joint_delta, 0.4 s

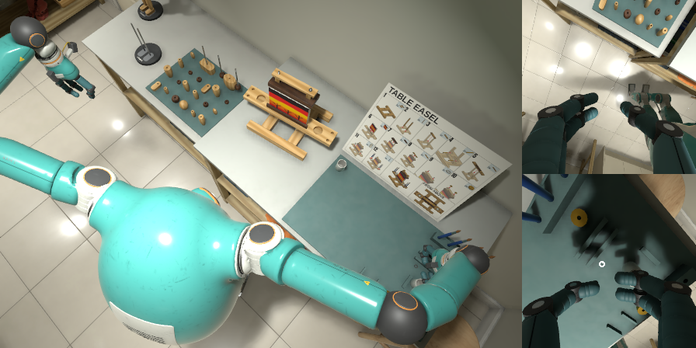R joints 83 130 -105 84 -55 62 -60, 202 -719 75, -2 1 -100, -94 -34 2, 18, tips 0 -20 129, 12 15 131, -12 15 130. L joints 81 121 -36 110 -59 104 -67, 341 441 302, 0 0 -100, 0 -100 0, 30, tips 0 25 146, 12 -23 147, -12 -23 147. Torso joints 417. Base. Camera -25 -278 1102, 33 13 -93, 32 -95 -2

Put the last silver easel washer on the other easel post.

R537497479499483501347495t500503499i500499500m500499500 L501501501500501501500499t500501500i500500500m500500500
